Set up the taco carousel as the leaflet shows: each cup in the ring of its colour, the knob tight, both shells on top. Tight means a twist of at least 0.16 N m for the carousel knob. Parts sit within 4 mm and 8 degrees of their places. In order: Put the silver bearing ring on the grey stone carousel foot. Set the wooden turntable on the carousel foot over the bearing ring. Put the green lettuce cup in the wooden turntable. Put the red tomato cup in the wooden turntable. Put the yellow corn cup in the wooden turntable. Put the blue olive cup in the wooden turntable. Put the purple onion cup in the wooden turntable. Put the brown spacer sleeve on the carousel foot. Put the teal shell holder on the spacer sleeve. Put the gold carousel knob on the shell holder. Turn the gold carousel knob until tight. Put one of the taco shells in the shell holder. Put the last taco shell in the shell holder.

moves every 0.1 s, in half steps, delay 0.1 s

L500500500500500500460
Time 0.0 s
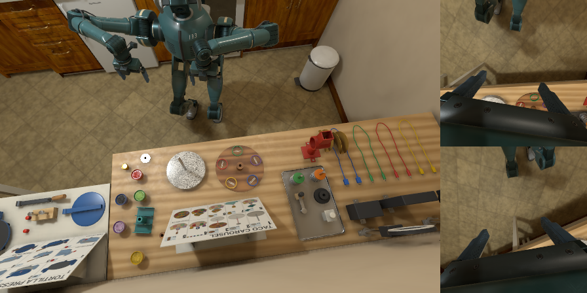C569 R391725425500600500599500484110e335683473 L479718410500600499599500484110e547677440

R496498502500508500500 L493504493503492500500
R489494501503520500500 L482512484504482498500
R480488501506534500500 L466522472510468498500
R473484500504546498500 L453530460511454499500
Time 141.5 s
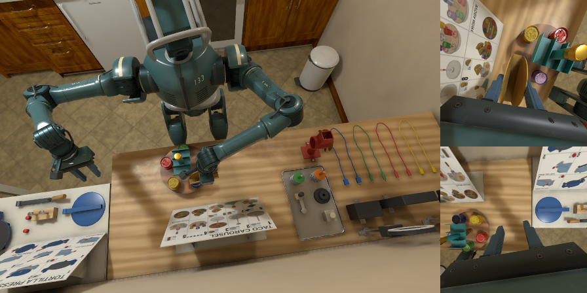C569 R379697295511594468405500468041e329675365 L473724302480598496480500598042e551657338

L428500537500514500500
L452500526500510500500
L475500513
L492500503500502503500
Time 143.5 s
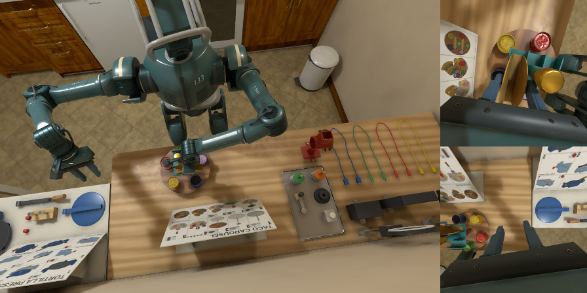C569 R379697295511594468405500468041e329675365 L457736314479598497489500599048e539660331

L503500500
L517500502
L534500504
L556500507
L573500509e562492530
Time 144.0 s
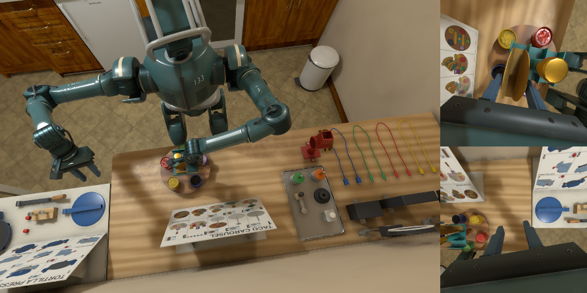C569 R379697295511594468405500468041e329675365 L462736314479598497489501599048e542660332

L575508509
L568516508
L543526506
L520530502501500499500
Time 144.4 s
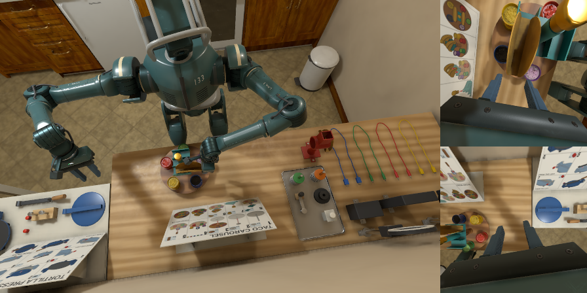C569 R379697295511594468405500468041e329675365 L477739316479598497489501599048e555661339

L504520501
L500508500
hold
L500500500500500500471
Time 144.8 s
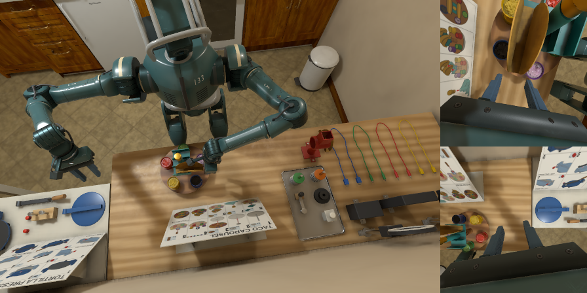C569 R379697295511594468405500468041e329675365 L478742316480598498489500599048e557663339

hold
hold
hold
hold
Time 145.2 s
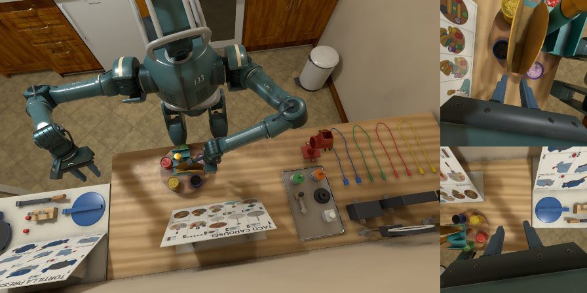C569 R379697295511594468405500468041e329675365 L478742316480598498489500599022e557663339

hold
L499500499
L486500498
L473500497
L467500497
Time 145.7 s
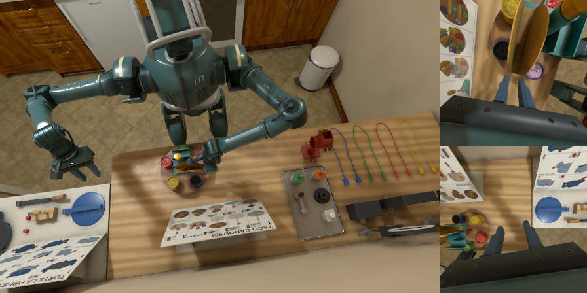C569 R379697295511594468405500468041e329675365 L477742316480598498489500599019e556663338

L466500496
L469500496
L473500497
L484500499
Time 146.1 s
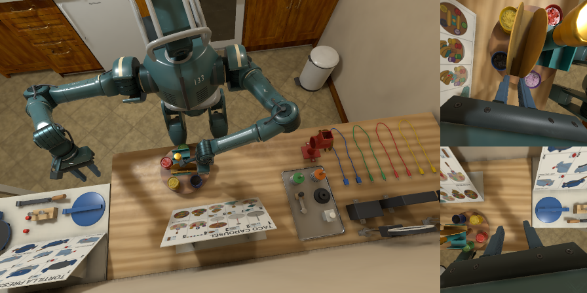C569 R379697295511594468405500468041e329675365 L470742315480598498489500599019e550663335

hold
hold
L514480499
L530460503500498500500
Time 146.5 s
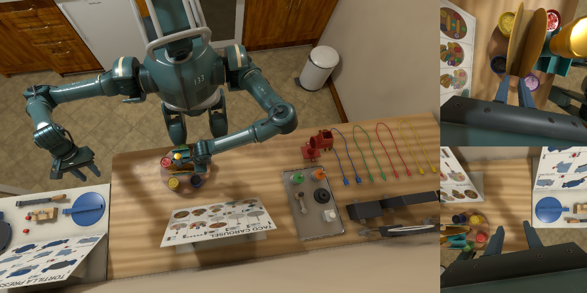C569 R379697295511594468405500468041e329675365 L468742315480598498489500599019e548663334

L550448510500494500500e550470537
L567450518500488500500e562468551
L583464527500480500500
L595476535500474500508
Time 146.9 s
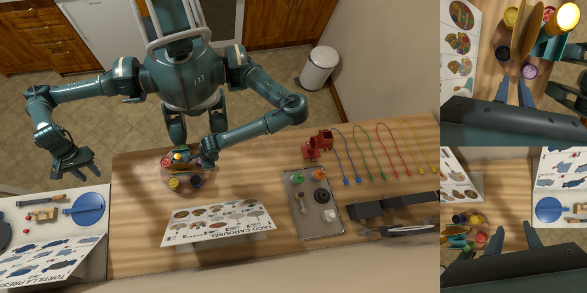C569 R379697295511594468405500468041e329675365 L478733317480598496484500599019e558658342

L600482539501472499500
L601484538501470499500
L601484538500470500500e577514605
L601484538500470500527
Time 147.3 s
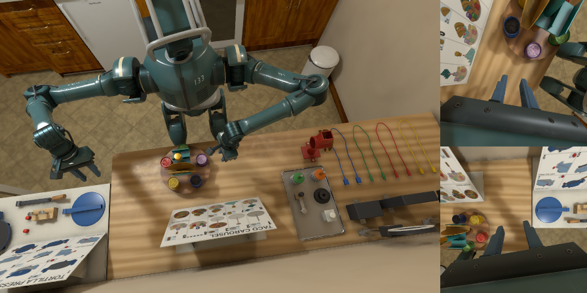C569 R379697295511594468405500468041e329675365 L499728325481598492465501594027e577658360

L602484539501470499500
L602484539501470499500
L601484538501472499500
L602484536501472499500
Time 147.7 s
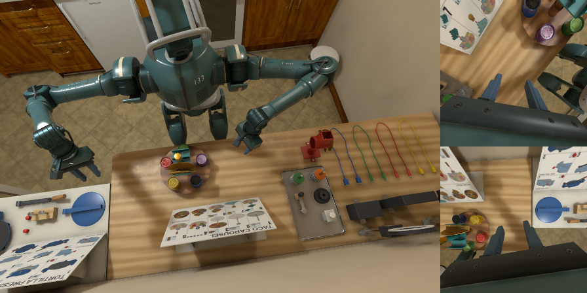C569 R379697295511594468405500468041e329675365 L521725333482598487445501583054e590667386

L602486536501470499500
L604486538501470499500
L605484536501470499500
L605484536501470499500e481574572
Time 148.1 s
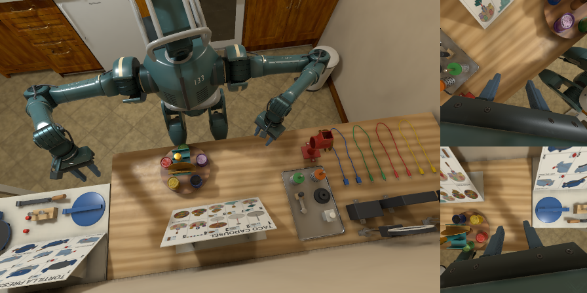C569 R379697295511594468405500468041e329675365 L543721341485598484428500570054e593684410

L605484536501470499500
L605484536501470499500
L607486537503470497500e481520550
L607490537503470497500e483498552
